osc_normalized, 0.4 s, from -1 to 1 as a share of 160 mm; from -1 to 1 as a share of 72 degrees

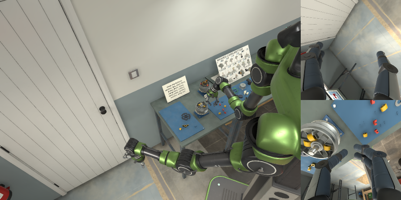R 356 -515 958, -11 12 -99, -95 -30 7, 14, tips 0 -16 146, 12 15 147, -12 15 146. L 727 220 1019, 48 0 -88, -88 0 -48, 126, tips 0 75 145, 12 -74 147, -12 -74 147. Base. Camera 211 614 2184, 40 -58 -71, -89 -43 -15

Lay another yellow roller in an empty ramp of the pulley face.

[-0.321, -0.093, -0.248, -0.083, -0.030, -0.468, 0.77, 0.000, 0.000, 0.000, 0.000, 0.000, 0.000, 0.000, 0.000, 0.000, -0.002, 0.002, 0.001, 0.000, 0.000, 0.000, -1.00, 0.000, 0.000, 0.000, 0.000, 0.000, 0.000, 0.000, 0.000, 0.000, 0.000, 0.000, 0.000]
